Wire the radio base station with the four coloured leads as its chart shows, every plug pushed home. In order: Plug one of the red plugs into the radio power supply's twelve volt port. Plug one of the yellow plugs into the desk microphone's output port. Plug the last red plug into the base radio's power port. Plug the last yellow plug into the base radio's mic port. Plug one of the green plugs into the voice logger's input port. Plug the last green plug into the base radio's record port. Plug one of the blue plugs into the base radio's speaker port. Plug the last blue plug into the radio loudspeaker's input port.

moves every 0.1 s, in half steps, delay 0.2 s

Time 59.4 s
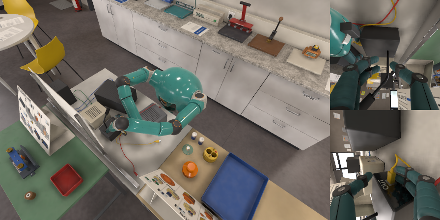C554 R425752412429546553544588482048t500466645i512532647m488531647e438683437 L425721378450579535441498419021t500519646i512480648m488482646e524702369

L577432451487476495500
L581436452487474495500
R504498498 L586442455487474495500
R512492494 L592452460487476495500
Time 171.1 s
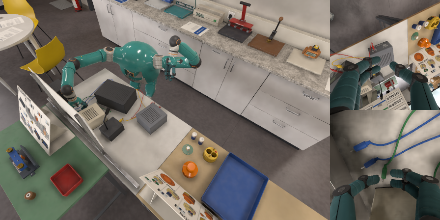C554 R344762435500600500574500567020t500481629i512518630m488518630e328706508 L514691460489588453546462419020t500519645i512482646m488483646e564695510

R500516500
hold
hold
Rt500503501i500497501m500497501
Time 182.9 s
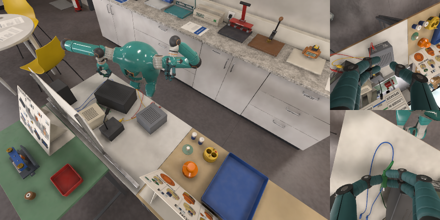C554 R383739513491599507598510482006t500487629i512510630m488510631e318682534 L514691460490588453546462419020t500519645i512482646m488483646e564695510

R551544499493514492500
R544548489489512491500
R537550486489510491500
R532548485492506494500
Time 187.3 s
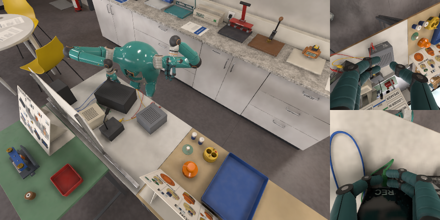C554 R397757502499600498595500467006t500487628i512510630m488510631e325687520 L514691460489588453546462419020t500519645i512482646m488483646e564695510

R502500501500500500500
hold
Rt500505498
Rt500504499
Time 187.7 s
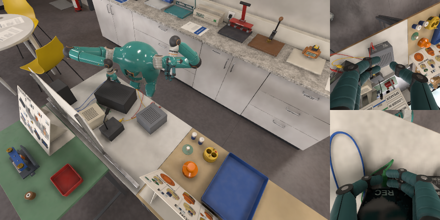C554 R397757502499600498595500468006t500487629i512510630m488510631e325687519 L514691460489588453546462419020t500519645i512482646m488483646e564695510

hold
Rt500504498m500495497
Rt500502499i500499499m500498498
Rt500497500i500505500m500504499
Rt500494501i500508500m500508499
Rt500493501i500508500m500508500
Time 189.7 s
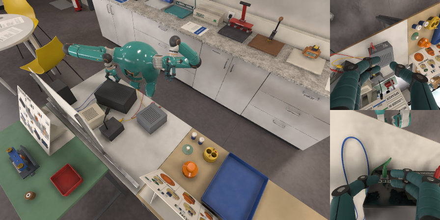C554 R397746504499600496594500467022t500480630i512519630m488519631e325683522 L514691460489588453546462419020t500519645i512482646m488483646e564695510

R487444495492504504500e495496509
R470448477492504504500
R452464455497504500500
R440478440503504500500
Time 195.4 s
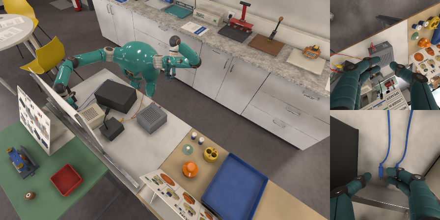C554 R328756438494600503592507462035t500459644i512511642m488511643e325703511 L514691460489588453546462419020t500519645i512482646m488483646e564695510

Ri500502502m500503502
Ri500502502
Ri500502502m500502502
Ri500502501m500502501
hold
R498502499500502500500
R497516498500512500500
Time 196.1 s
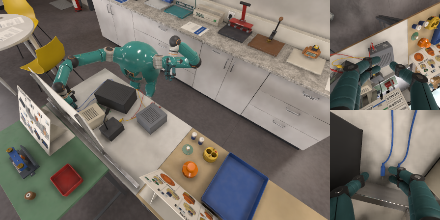C554 R327756438494600503593507463044t500455646i512516646m488516647e325703511 L514691460489588453546462419020t500519645i512482646m488483646e564695510

R495530496499522502500
R502528494502516504500
R511516493503506505500
R520506490504502508500
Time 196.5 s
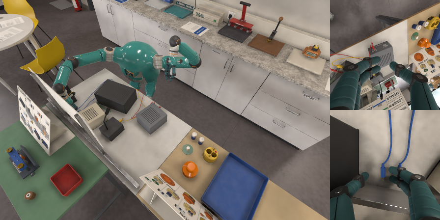C554 R327760438493600503589507454045t500455646i512516646m488516647e326705510 L514691460489588453546462419020t500519645i512482646m488483646e564695510

R524502488504500511500
R525502487506500512500i500501501e532492479
R525500487505500509500i500503502m500502501
R519492489504500508500
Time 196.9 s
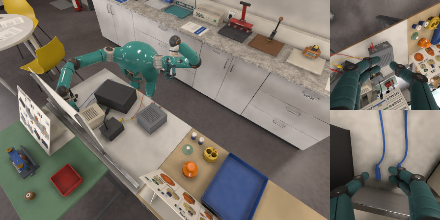C554 R331761436487599506587514454043t500455646i512515646m488515646e331704505 L514691460489588453546462419020t500519645i512482646m488483646e564695510

R509486495503498505500i500505502
R493478505500494497500i500503500
R478474516493490489500i500500499m500499500
R470478519492488484500i500498499
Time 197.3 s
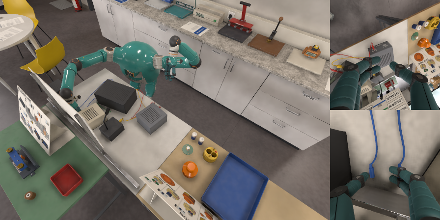C554 R334759434483598509587520455046t500455646i512518648m488517647e334703504 L514691460489588453546462419020t500519645i512482646m488483646e564695510

R471486518492488484500
R481496511496492489500
R493498505498496496500
Ri500499500
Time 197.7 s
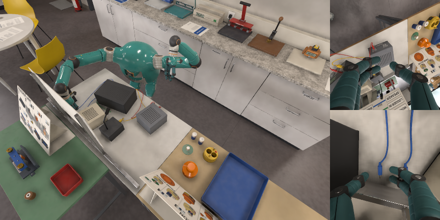C554 R328755438492600503592508461045t500455646i512517647m488516647e326702511 L514691460489588453546462419020t500519645i512482646m488483646e564695510

hold
hold
Rt500503496i500515498m500515498
Rt500508491i500516484m500516484
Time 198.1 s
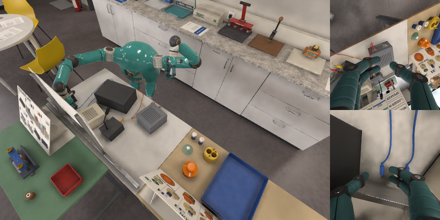C554 R328755438493600502592507462045t500455646i512516647m488516647e326702511 L514691460489588453546462419020t500519645i512482646m488483646e564695510

Rt500511486i500513484
Rt500511488i500504488m500505488
Rt500508492i500495496m500496496
Ri500492499m500493499
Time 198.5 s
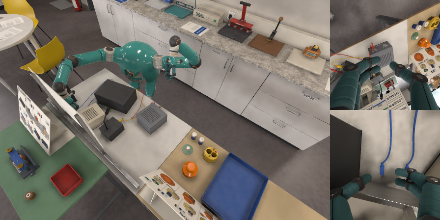C554 R328755438493600502592507462046t500466633i512530632m488529632e326702511 L514691460489588453546462419020t500519645i512482646m488483646e564695510

Rt500502499i500493500m500490500
Rt500505500i500495500m500495500
Rt500507501i500495500m500495500
Rt500505500
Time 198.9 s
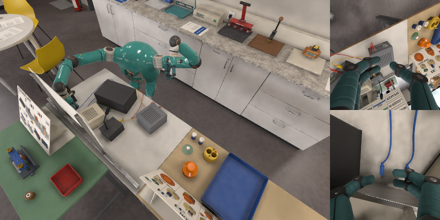C554 R328755438493600502592507462032t500472629i512522631m488521631e326702511 L514691460489588453546462419020t500519645i512482646m488483646e564695510

Rt500503500
Rt500503500
Rt500499500
Rt500502499i500498499m500498499
Rt500503500i500500499m500500499
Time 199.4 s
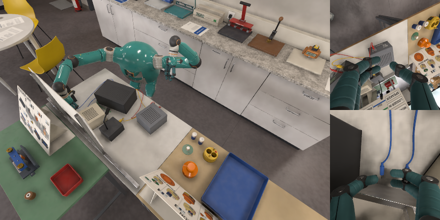C554 R328755438493600502592507462023t500478629i512518631m488518631e326702511 L514691460489588453546462419020t500519645i512482646m488483646e564695510

Rt500503499i500499499m500499499
Rt500502500i500501500m500501500
Ri500501501m500501501
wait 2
R495520503502488494500
R488538509504476488500
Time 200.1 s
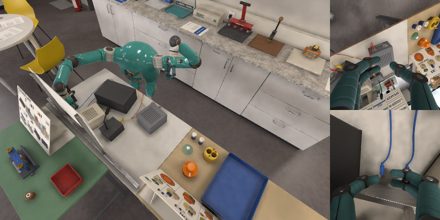C554 R328755438493600502592507462020t500481629i512518631m488518631e326702511 L514691460489588453546462419020t500519645i512482646m488483646e564695510

R487548510504476488500
R491544508505480491500
R496536505
R499528502
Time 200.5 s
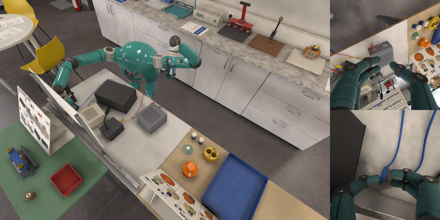C554 R326764440500600505598501478020t500481629i512518631m488518631e323707512 L514691460489588453546462419020t500519645i512482646m488483646e564695510

R499516502
R499510502500500500500e500496500
hold
Rt500499501
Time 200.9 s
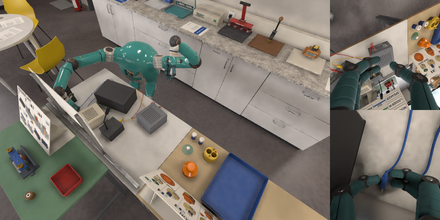C554 R326766440501600505598500479019t500481629i512518630m488518630e323708512 L514691460489588453546462419020t500519645i512482646m488483646e564695510

Rt500502501i500497500m500498501
Rt500504501i500495500m500496501
R497508500
R497506500t500503501i500495500m500496501
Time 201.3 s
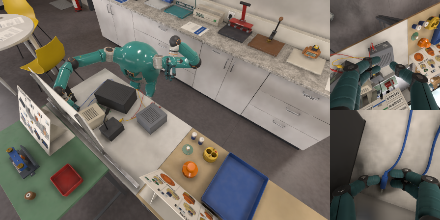C554 R326767440501600505598500480016t500483629i512516630m488516630e323708512 L514691460489588453546462419020t500519645i512482646m488483646e564695510

Rt500503501i500495500m500496501
Ri500495500m500496501
Rt500498500i500495500m500499501
Ri500495500m500501501
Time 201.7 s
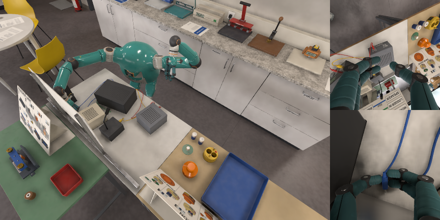C554 R326766440501600505598500480009t500486629i512511631m488512630e323708512 L514691460489588453546462419020t500519645i512482646m488483646e564695510

Ri500494499
Ri500494500
Rm500502501
Ri500495500
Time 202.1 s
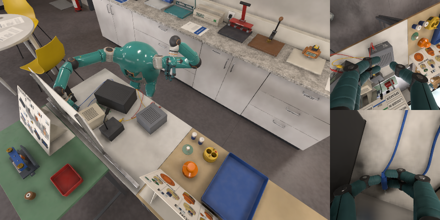C554 R326766440501600505598500480009t500483629i512507631m488512630e323708512 L514691460489588453546462419020t500519645i512482646m488483646e564695510

R499506502t500501501i500499500m500501501
Rt500504499i500498498m500498499
Rt500506498i500496497m500496499
Rt500508497i500494497m500495498
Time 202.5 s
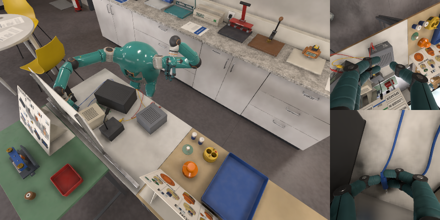C554 R326766440501600505598500479008t500484629i512505631m488512630e323708512 L514691460489588453546462419020t500519645i512482646m488483646e564695510

hold
hold
R503486500i500494497
R507470501m500495498
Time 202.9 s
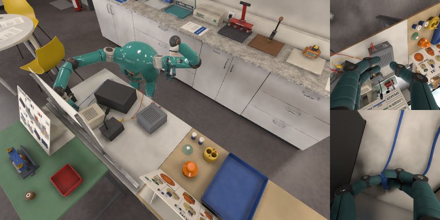C554 R326766440501600505598500480006t500485629i512505631m488511630e323708512 L514691460489588453546462419020t500519645i512482646m488483646e564695510

R517452508
R524446521
R531442529497500500500
R536444536497500500500
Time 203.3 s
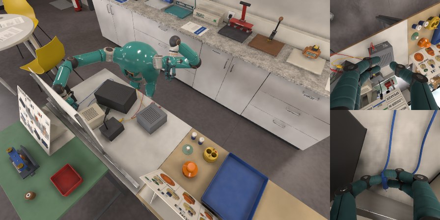C554 R329758442501600505598500479006t500485629i512506631m488511630e323704513 L514691460489588453546462419020t500519645i512482646m488483646e564695510

R539444541497500500500
R540446546497500500500e483468538
R541448552497500500500e484468540
R541450555497500500500
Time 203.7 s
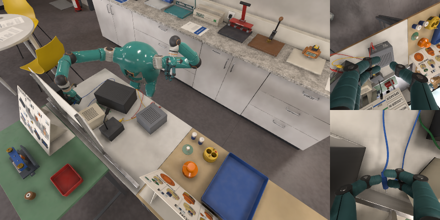C554 R337746450500600502598500479006t500485629i512506631m488511630e319698521 L514691460489588453546462419020t500519645i512482646m488483646e564695510

R537452557500504500500
R536454561501506498500
R539452571504508498500
R540450579504510498500
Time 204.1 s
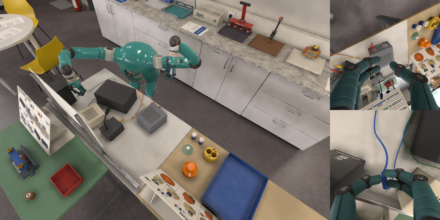C554 R346735463500600500597500477006t500485629i512506631m488511630e316693529 L514691460489588453546462419020t500519645i512482646m488483646e564695510

R540450585504512498500e490478538
R541454588506512499500e492476539
R547460585506510499500
R558466581506510499500
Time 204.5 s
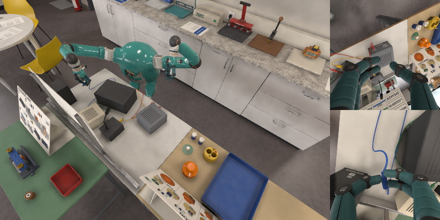C554 R354725480500600503595501469006t500485629i512506631m488511630e313689537 L514691460489588453546462419020t500519645i512482646m488483646e564695510

R572480574507512501500
R582492567507512501500
R590502560509510502500e526470480
R593510553509510502500e533468470
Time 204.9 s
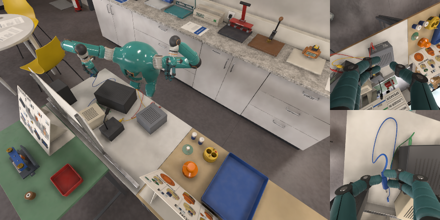C554 R369720497500600506592502461006t500485629i512506631m488511630e315685539 L514691460489588453546462419020t500519645i512482646m488483646e564695510

R597518548509512502500e540468462
R596524542507512501500e544478450
R594538533503510500500e546490442
R590554522500510497500
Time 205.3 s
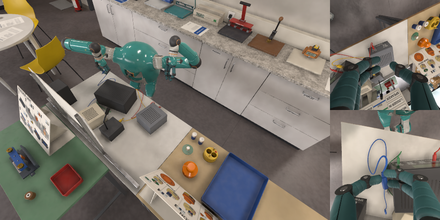C554 R389723507498599511589507454006t500485629i512505631m488511630e323678531 L514691460489588453546462419020t500519645i512482646m488483646e564695510

R582566506494510495500e544506440
R573576494491510495500e543520435
R560580488491508495500
R547580486492506497500
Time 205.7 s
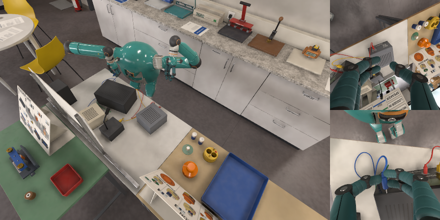C554 R406736510500600507585504448006t500485629i512505631m488511630e333679518 L514691460489588453546462419020t500519645i512482646m488483646e564695510

R530574485
R515566487
R504554488
R499542489498500499500
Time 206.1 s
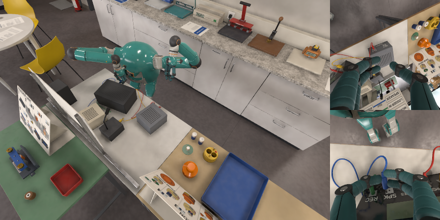C554 R413752507501600504584502445006t500485629i512505631m488511630e339685509 L514691460489588453546462419020t500519645i512482646m488483646e564695510

R498522493
hold
R500500500
hold
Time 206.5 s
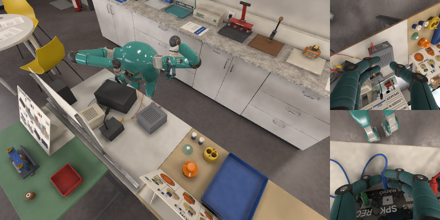C554 R413758505501600503584501445006t500485629i512505631m488511630e339688507 L514691460489588453546462419020t500519645i512482646m488483646e564695510

hold
hold
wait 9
R495498493504498498500
R487496487505494497500e484504510
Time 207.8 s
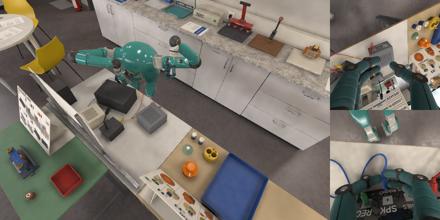C554 R413758505501600503584501445006t500485629i512505631m488511630e339688507 L514691460489588453546462419020t500519645i512482646m488483646e564695510

R487496485504494498500
R491496485501496498500
R494498488501498498500
R496500489
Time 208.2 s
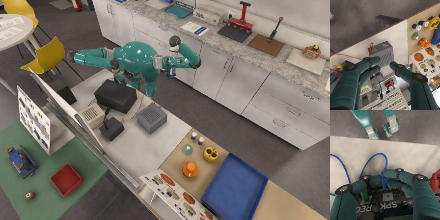C554 R411757503503600506586501448006t500486629i512505631m488511630e336689508 L514691460489588453546462419020t500519645i512482646m488483646e564695510

R496500492
R496500492
hold
hold
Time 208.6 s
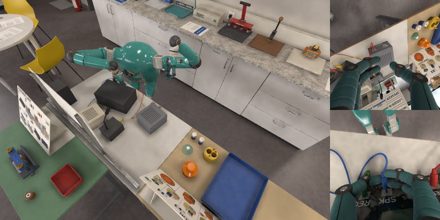C554 R410757501503600507586501449006t500486629i512505631m488511630e335690509 L514691460489588453546462419020t500519645i512482646m488483646e564695510

hold
R498500493496496502500
R496500489492492504500
R494500488492490504500
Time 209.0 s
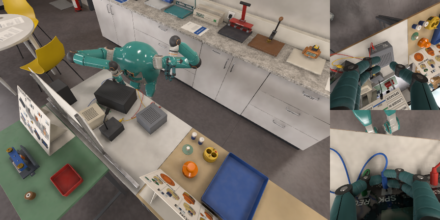C554 R410757500503600506586501450006t500486629i512505631m488511630e335690509 L514691460489588453546462419020t500519645i512482646m488483646e564695510

R494500488492490504500
R495500486490490503500
R494500488490492503500
R494500488
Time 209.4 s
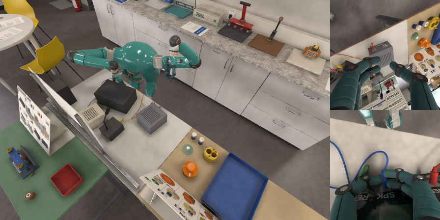C554 R409757499500600500590500456005t500486629i512505631m488510630e335689509 L514691460489588453546462419020t500519645i512482646m488483646e564695510

R496500489499498502500
hold
hold
R496500492
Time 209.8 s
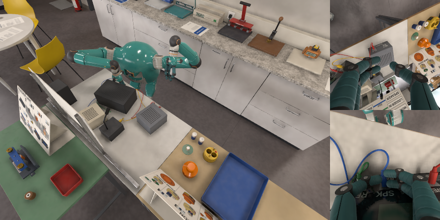C554 R409757498499600497591500458005t500486629i512505631m488510630e336689508 L514691460489588453546462419020t500519645i512482646m488483646e564695510

R495500491
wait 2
R498500496
R500500500
R500502503
R502502504
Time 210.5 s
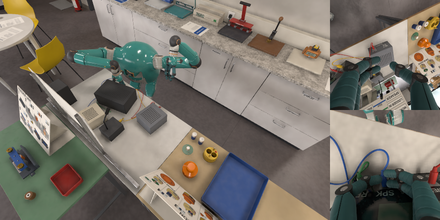C554 R409757498499600497591500458005t500486629i512505631m488510630e336689508 L514691460489588453546462419020t500519645i512482646m488483646e564695510

R502500504500500500500
hold
hold
Ri500495497m500497499
Rt500502499i500502499m500502500
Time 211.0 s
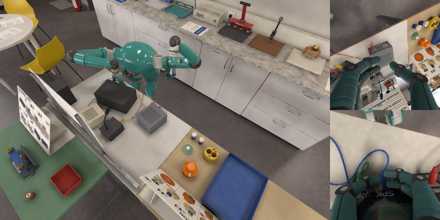C554 R409757498499600497591500458005t500486629i512505631m488510629e336689508 L514691460489588453546462419020t500519645i512482646m488483646e564695510

Rt500497500i500510500m500507501
Rt500495500i500510499m500508501
Rt500494501i500511500m500507501
Ri500506500
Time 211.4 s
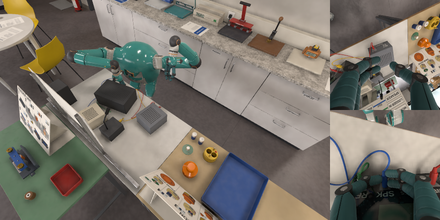C554 R409757498499600497591500458013t500483629i512512631m488515630e336689508 L514691460489588453546462419020t500519645i512482646m488483646e564695510

Rt500499500
hold
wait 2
R499492502
R500480503
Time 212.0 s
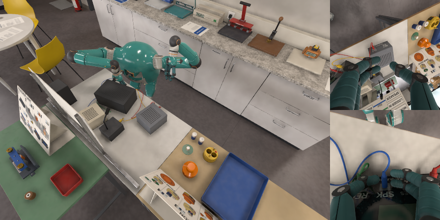C554 R409757498499600497591500458021t500480629i512518631m488519631e336689508 L514691460489588453546462419020t500519645i512482646m488483646e564695510

R500468503
R498462506
R494460508e495476519
R491458508
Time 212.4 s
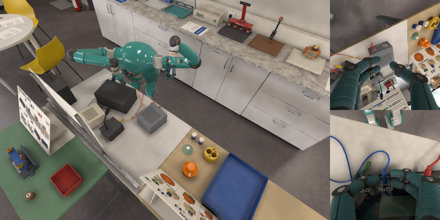C554 R409751499499600497591500458021t500480629i512518631m488519631e335686510 L514691460489588453546462419020t500519645i512482646m488483646e564695510

R488456509
R485454509
R481452511
R474450510501500498500
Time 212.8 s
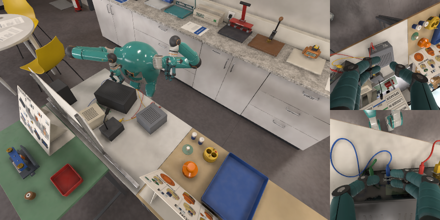C554 R406742501499600497591500458021t500480629i512518631m488519631e333682515 L514691460489588453546462419020t500519645i512482646m488483646e564695510

R462450500
R443452486
R426460465502498501500e458508544
R414474445503498500500
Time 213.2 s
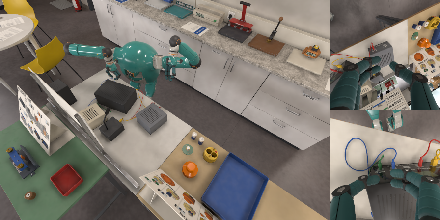C554 R398731501500600497591499458021t500480629i512518631m488519631e327681523 L514691460489588453546462419020t500519645i512482646m488483646e564695510

R408488433
R404496428502498501500
R404496428
R405498426
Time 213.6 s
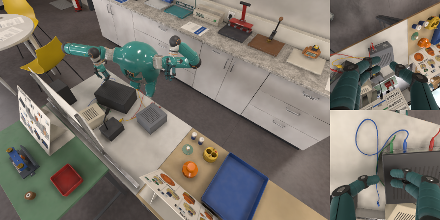C554 R379727488501600499591499459021t500480629i512518631m488519631e318687529 L514691460489588453546462419020t500519645i512482646m488483646e564695510

R407500424500498500500e490516503
R410506420502496501500e499512492
R419514416e507512478
R428526411e514516465
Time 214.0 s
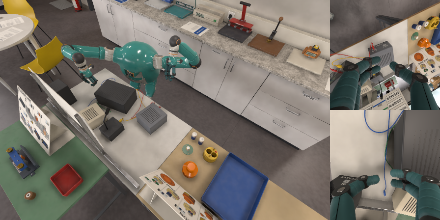C554 R358727472501600501592499461021t500480629i512518631m488519631e316691529 L514691460489588453546462419020t500519645i512482646m488483646e564695510

R437536408e520518458
R449544407
R458548411
R463550420
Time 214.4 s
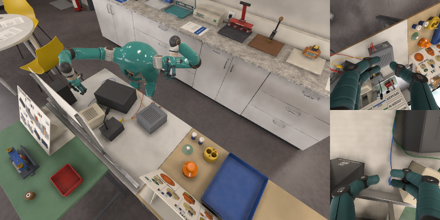C554 R344734453501600501592500461021t500480629i512518631m488519631e320694521 L514691460489588453546462419020t500519645i512482646m488483646e564695510

R469548433
R475544445
R478538457
R480532467
